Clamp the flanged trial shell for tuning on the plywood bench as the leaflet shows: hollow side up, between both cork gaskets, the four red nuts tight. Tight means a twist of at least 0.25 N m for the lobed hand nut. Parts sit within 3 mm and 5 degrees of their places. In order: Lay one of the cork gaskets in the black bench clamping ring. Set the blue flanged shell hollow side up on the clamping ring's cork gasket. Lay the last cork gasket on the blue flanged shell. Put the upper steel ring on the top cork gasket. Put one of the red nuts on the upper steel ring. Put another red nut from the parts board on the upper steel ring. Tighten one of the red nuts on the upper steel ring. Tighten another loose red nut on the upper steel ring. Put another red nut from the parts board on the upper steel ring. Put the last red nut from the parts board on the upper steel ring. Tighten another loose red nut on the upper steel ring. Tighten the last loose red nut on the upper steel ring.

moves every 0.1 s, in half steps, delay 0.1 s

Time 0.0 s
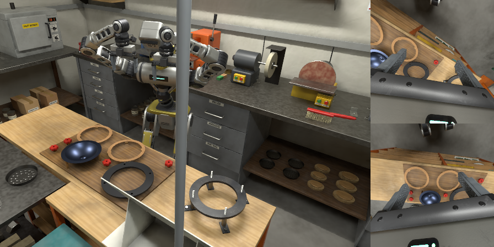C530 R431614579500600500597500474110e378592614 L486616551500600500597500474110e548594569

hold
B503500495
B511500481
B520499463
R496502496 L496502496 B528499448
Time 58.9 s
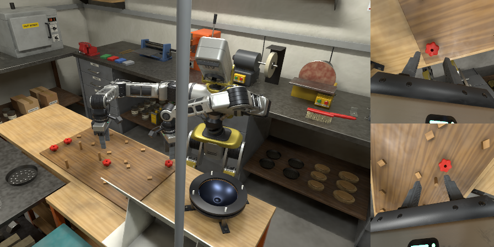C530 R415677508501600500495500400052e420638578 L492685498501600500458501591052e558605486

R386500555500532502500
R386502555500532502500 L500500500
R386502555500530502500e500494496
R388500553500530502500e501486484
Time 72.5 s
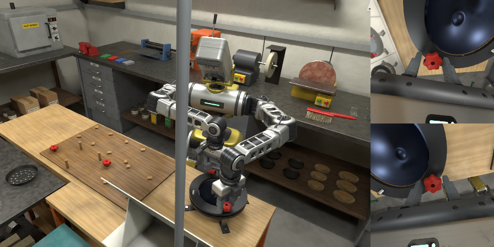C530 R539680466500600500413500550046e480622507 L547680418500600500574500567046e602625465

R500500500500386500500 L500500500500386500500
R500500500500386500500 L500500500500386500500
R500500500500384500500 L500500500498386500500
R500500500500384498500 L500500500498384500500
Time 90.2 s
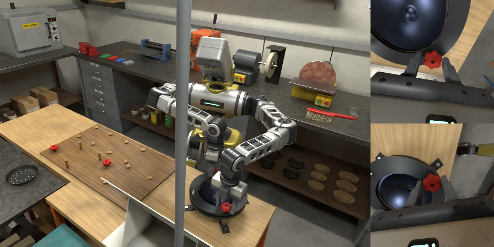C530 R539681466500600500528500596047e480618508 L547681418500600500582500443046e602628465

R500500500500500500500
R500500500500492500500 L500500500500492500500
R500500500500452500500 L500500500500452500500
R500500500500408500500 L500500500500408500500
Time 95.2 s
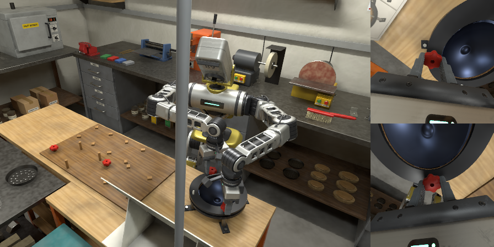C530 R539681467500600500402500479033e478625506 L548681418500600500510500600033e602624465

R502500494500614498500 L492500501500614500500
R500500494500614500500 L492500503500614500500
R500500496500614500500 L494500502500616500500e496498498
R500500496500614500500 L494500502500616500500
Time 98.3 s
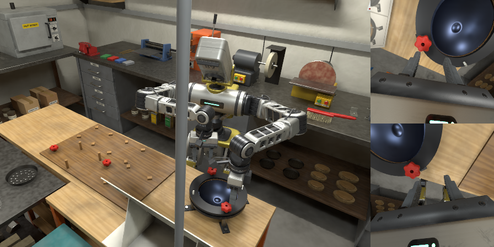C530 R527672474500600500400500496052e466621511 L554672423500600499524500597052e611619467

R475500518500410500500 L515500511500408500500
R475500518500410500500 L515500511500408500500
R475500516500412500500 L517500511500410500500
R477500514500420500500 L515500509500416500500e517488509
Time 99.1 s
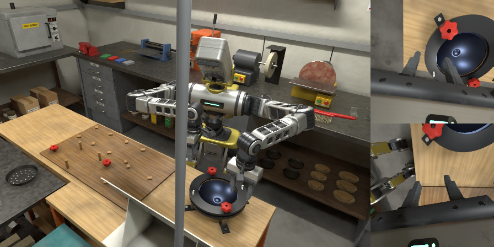C530 R518672480501600500468500405052e455626516 L561672427501600500417501556052e618616470

hold
L500500500500500500500
hold
hold
B498500497
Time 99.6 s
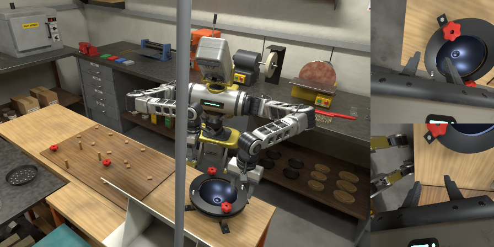C530 R517672481501600500473500404052e455627516 L561671427500600500414501550052e619616470

B490500485
B477501468
L496498504 B466501452
B459502443
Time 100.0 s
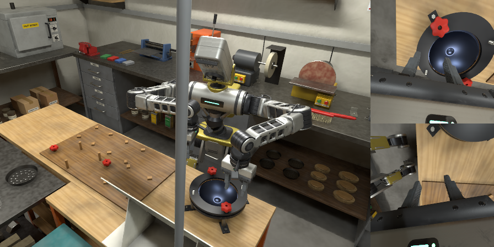C530 R514672489501600500467500406052e454627525 L554672433500600500417500556052e616616471

R498498502 B459502441
L500500500 B464502448
B473501462
B486501480
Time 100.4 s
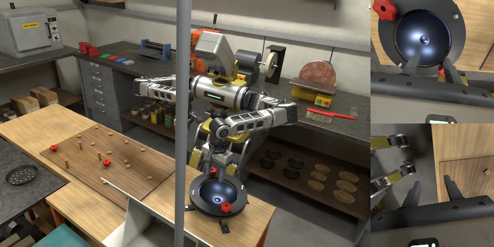C530 R508672512501600499452500412052e455626558 L538671450500600499428501569052e605616478

R502502496 L502502496 B497500491
L504502496 B502500489
B501500477
L498498502 B500500463
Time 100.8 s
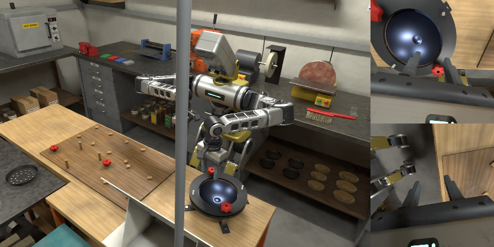C530 R506672516501600500448500415052e456626566 L533672452500600500431500572052e602616478

B500500452
R498500500 L496502500 B500500443
B499500436
R500500502 B499500430
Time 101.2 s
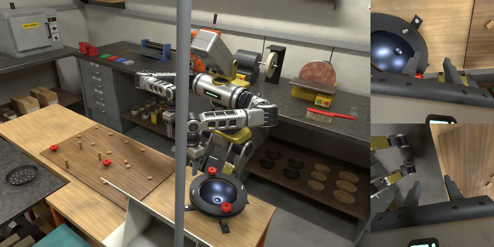C530 R495672525501600500435500424052e453626581 L512672459500600500443500582052e585616474

R500500502 B500500426
L498500500 B500500424
B500500425
B500500428
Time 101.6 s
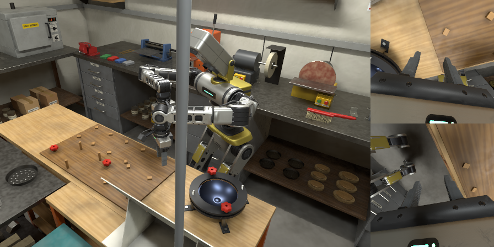C530 R482672543501600499419500441052e454626607 L483672474500600500463501593052e558616472

B500500433
B500500439
L502500500 B500500447
B500500457
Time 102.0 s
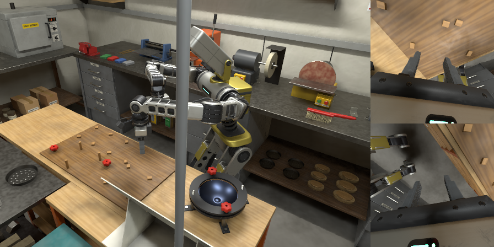C530 R474672560500600499409500458052e459627629 L461672493500600499483501598052e533616476

L502500498 B500500469
B500500481
R500500498 B501500492
L502500498 B509500498
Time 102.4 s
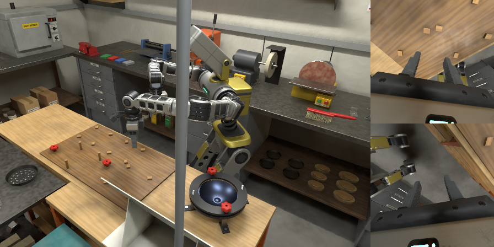C530 R471672568500600499406500466052e464627640 L453672502500600499491501600052e522616480

R500500498 B524500498
L496502498 B539500495
B549500494
B551499494
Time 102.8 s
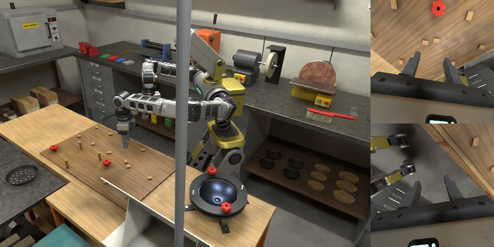C530 R459672566500600499406500467052e455626638 L440671500500600499492501600052e512616477

B547499495
B537500495
B522500497
hold
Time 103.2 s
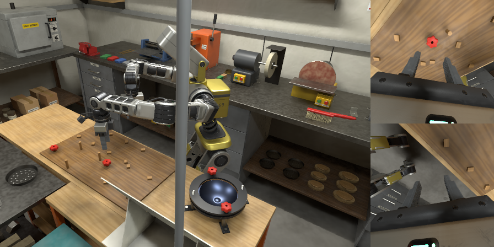C530 R440672563501600499405500468052e436626635 L420672497500600500494501600052e490616473

hold
hold
hold
hold
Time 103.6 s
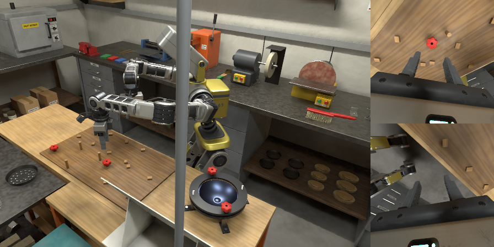C530 R440672563500600499405500468052e435626635 L420671497500600499494501600052e488616473

hold
L500516500
L498534498
L498550498
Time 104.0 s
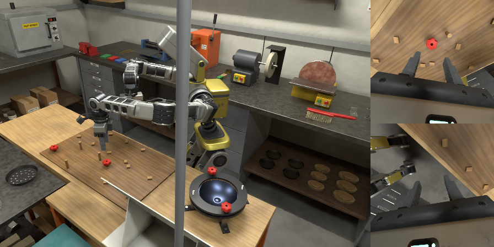C530 R440672563500600499405500468052e435626635 L420674497500600499494501600052e488616473

L498554498
L496546500
L498532500
L500516500
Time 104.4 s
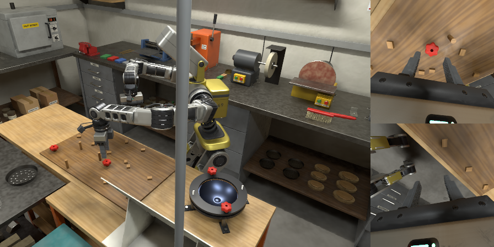C530 R440672563500600499405500468052e434626635 L419684497500600499494501600052e487621472

hold
hold
L500516498500498500500
L500534498
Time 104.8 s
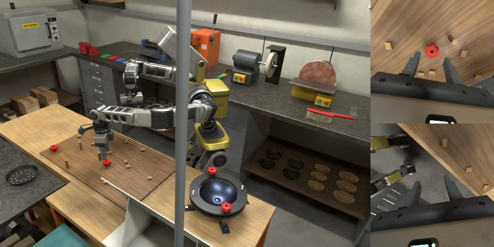C530 R440672563500600499405500468052e434626635 L419686497500600499493501600052e487622472

L500546498
L500546498
L500536500
L500524500
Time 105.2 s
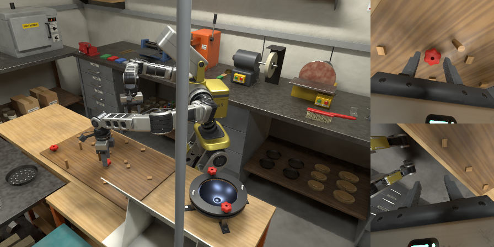C530 R440672563500600499405500468052e434626635 L420695496500600499493501600052e486625472

L500512500
hold
L500500500
L500500500500500500460
L500500500500500500460
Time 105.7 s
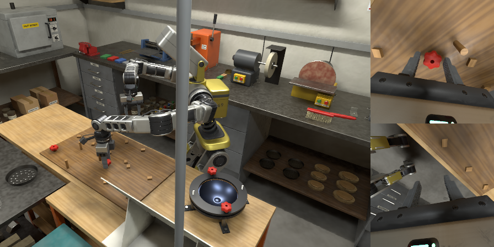C530 R440672563500600499405500468052e434626635 L420698496500600499493501600052e485627472

L500500500500500500460
L500500500500500500490
L500500500500500500490
L500500500500500500490
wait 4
R498500524500502500500 L500476500
R494500553500506500500 L500448500
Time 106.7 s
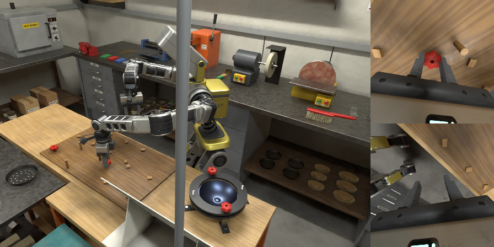C530 R440672563500600499405500468052e434626635 L420698496500600499493501600033e485627472

R490500585500510500500 L500418502500496500500e510462503
R488502609500514500500 L500404502500488500500e509454507
R486502625500516500500 L500408500500474500500
R486500629502516500500 L500424500500460500500
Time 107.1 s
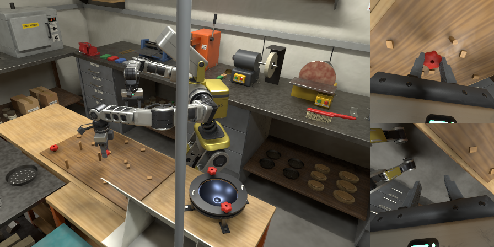C530 R438672580500600499403500475052e436628652 L419682496500600500489500599033e487620472

R488500631502516498500 L500450500500442500500
R490500631500514498500 L500470500500426500500
R494502633502514500500 L500486502500414500500
R498502633502514500500 L500496500500406500500
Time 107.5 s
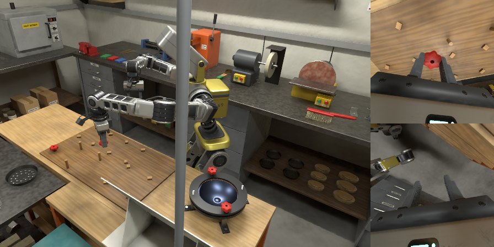C530 R435672609500600498401500487052e448632679 L419669496500600500448500586033e488614474

R500500632502514500500 L500500498500404500500e502486506
R502500632502514500500 L500500500500402500500
R502500634502514500500 L500500500500402500500
R502502634500514498500 L500500500500404500500
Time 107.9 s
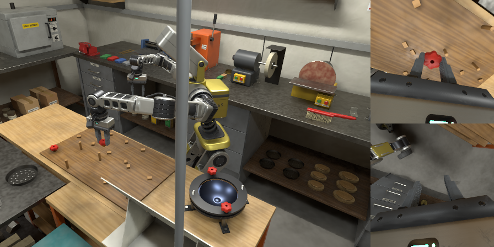C530 R435672638500600499400500498052e470636700 L419669496500600499404500529033e488611475

R506502632500514498500 L500500500500408500500
R510500632502516500500 L500500500500418500500e503484508
R514500631502516500500 L500500500500438502500
R518500631502516500500e577516510 L500500500500460500500e504494502
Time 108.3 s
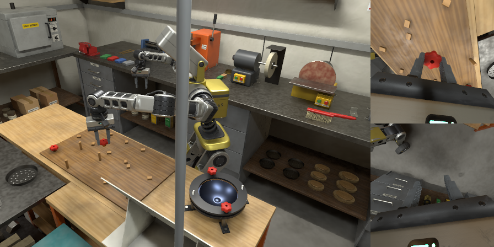C530 R437673667500600499400501509052e493639709 L419669496500600499408500462033e488609476

R520500631502516500500e565518505 L500500500500480500500
R520502631502516500500e558500504
R518502631502516500500e550476500 Le500500500
R514500631502516500500e538460497
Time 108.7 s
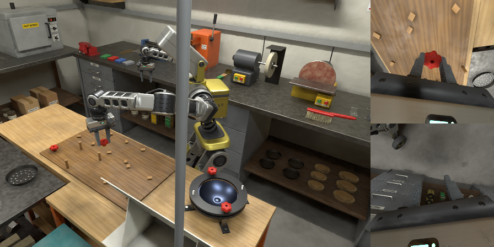C530 R441673696501600499402501521052e508641710 L419669496500600499417500445033e489608477

R510500632502514500500e518464497
R506500634502514502500e492482501
R502500634502516502500e470498502 L500498500
R498500631502516500500e456500499
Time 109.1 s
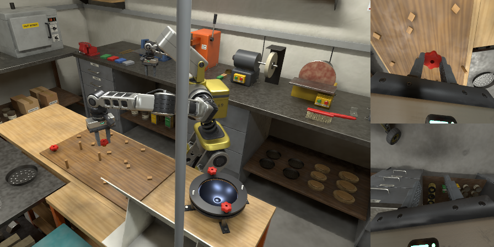C530 R444673726501600499405501532052e512634710 L420669496500600499417500445033e489608477

R499502620502514500500e438506501
R498502608502512500500
R498502582502508500500
R498504554502506500500
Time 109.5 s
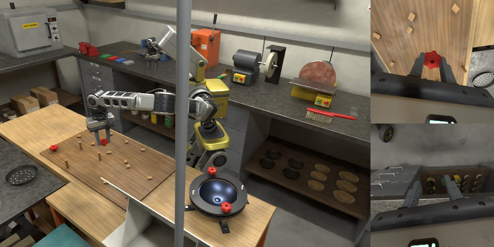C530 R445672752500600499410501543052e500635710 L420669496500600499417500445033e489608477

R496502526
hold
hold
hold
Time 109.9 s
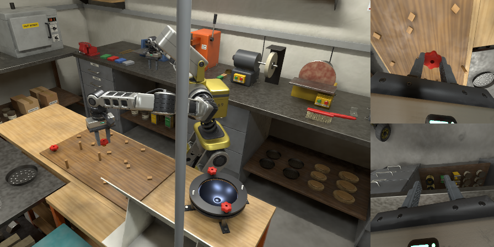C530 R445673760500600499411501545052e492636709 L420669496500600499416500445033e489608477

R498502500
hold
B499500501
B499500506
B500500513
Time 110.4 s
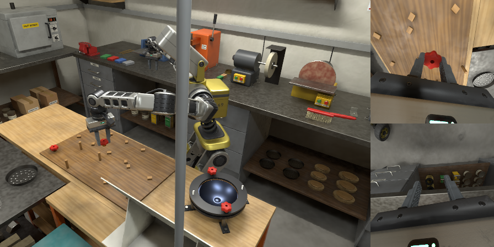C530 R445673760500600499411500545052e492636709 L420669496500600499417500445033e489608477

B500500520
R498500498 B500500527
B500500533
L502500498 B500500540
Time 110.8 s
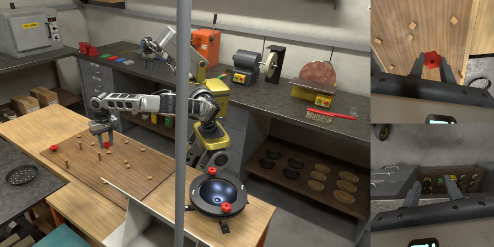C530 R435673754500600499408500540052e485636706 L425669490500600499420500440033e495608474

R498500498 B500500546
B500500552
B500500557
B500500562
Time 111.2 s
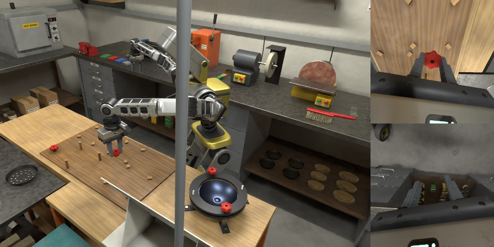C530 R412673739500600499404500526052e469636698 L440669476500600499429500430033e511608470

B500500566
R498498500 B500500570
L502500500 B500500574
R500500498 B500500577
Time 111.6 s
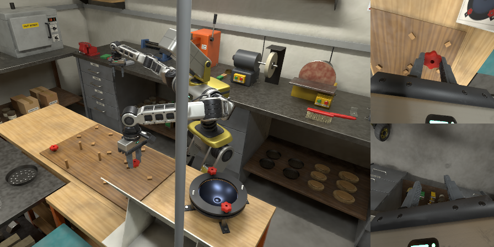C530 R383673711501600500400501507052e447636683 L463669459500600499445500417033e535608468

B500500579
R500500500 B500500581
B500500582
B500500583
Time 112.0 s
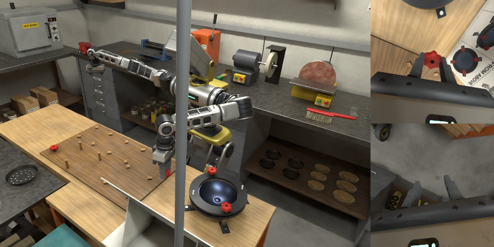C530 R357673671501600500402501482052e426636659 L496669446500600499466500406033e563608472

B500500583
B500500582
B500500580
B500500578
